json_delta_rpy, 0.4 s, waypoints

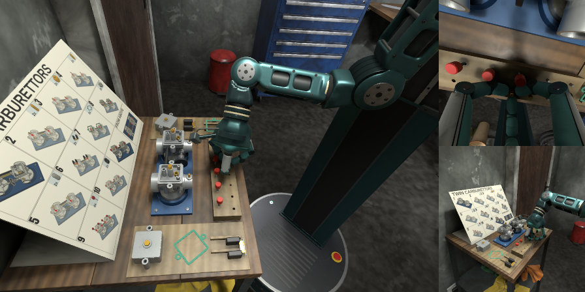R 328 -215 24, 0 0 -100, -84 -54 0, 14, tips 0 -15 137, 13 8 136, -13 7 136. Base. Camera 657 40 520, -52 -46 -72, -72 69 8

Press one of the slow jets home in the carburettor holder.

{"arm": {"position": {"x": -0.1, "y": 0.2, "z": 0.0}, "grip": 0.00, "thumb": {"thumb_x": 0.0, "thumb_y": 8.4, "thumb_z": 0.0}, "index": {"index_x": -7.1, "index_y": -4.2, "index_z": 0.9}, "middle": {"middle_x": 7.1, "middle_y": -4.2, "middle_z": 1.0}}}
